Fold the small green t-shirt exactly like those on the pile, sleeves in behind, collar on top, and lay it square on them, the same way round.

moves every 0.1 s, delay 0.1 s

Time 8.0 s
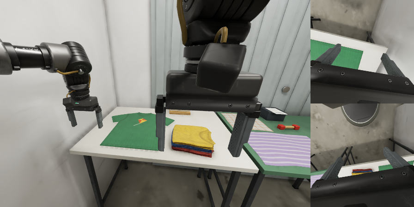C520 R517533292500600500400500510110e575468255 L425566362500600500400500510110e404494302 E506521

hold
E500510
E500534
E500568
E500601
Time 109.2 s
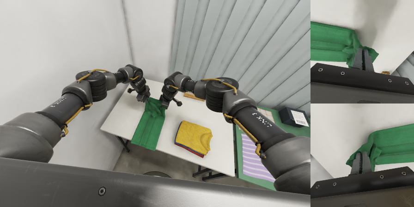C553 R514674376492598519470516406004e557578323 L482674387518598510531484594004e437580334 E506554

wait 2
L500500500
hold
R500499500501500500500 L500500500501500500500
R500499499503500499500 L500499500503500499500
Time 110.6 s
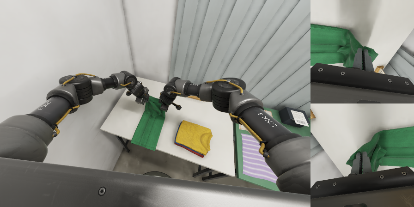C553 R514673376498592539471536411004e564579323 L482673387524592530529464589004e420584332 E506554

R500498499508500497500 L499497500508500497500
R500498500506500498500 L500498499506500498500
R501498500504500499500
R501499500 L501499500502500499500
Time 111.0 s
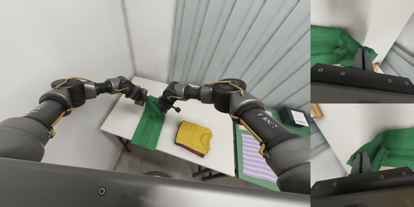C553 R514672376501587549473547416004e565580323 L482672387527587540527453584004e414586329 E506554

hold
hold
hold
hold
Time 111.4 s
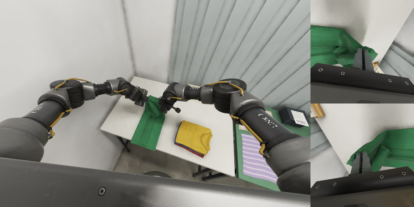C553 R514672376501587550473548417004e565580323 L482672387528586542527451583004e413586329 E506554

hold
hold
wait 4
Le498513493
Le498524487
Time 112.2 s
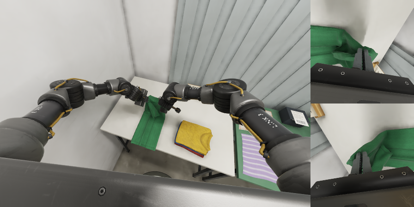C553 R514672376501587550473548417004e565580323 L482672387528586542527451583004e413586329 E506554

Le499530483
Le501529483
Le504530482
Le506528482
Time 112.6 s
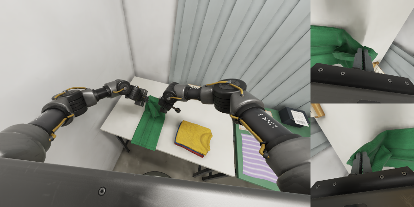C553 R514672376501587550473548417004e565580323 L482672387528587541527451583004e412597323 E506554

Le509528481
Le511527481
Le513526481
Le516525481
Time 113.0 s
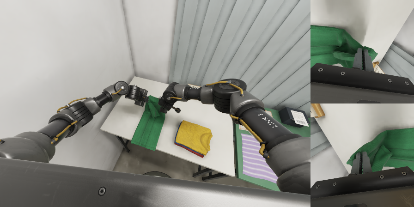C553 R514672376501587550473548417004e565580323 L482672387528587541527451583004e415608315 E506554

Le518524480
Le524528476
Le526527475
Le524519481
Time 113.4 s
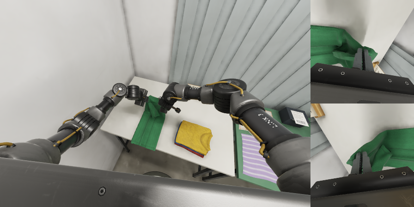C553 R514672376501587550473548417004e565580323 L482672387528587541527452583004e422618307 E506554

Le524517481
Le530518478
Le532517477
Le527511483
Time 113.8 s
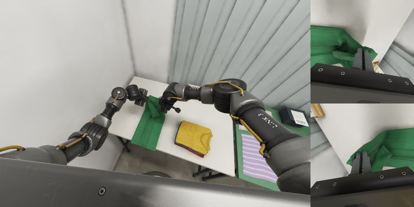C553 R514672376501587550473548417004e565580323 L482672387529587541527452583004e432625299 E506554

Le526509484
hold
Le508502496
L499500500e503501498
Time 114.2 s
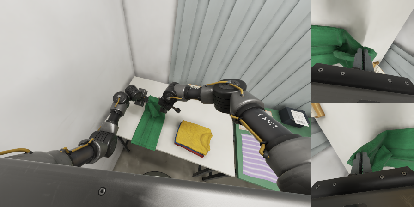C553 R514672376501587550473548417004e565580323 L482672387529586541527451583004e441629294 E506554

Le503501498
hold
hold
hold
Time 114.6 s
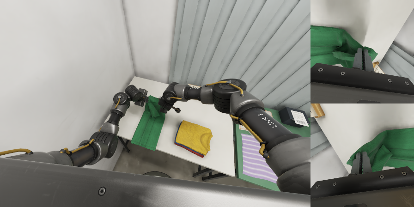C553 R514672376501587550473548417004e565580323 L482672387528586542527451583004e442629293 E506554

hold
Re503509497
Re509522491
R500500500e513534485
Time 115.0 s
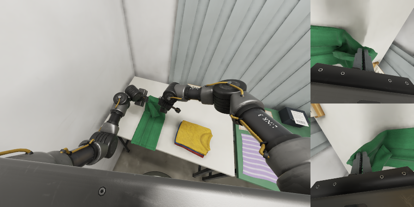C553 R514672376501587550473548417004e565580323 L482672387528586542527451583004e442629293 E506554

Re516545479 L501500500499500500500
Re513544477
Re507534480
Re505533479
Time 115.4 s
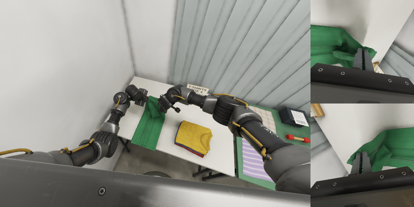C553 R514672376501587549473548416004e570594316 L482672387528587541527452583004e442629293 E506554

Re502532478
Re500531477
Re498529476
R501500500e496527476
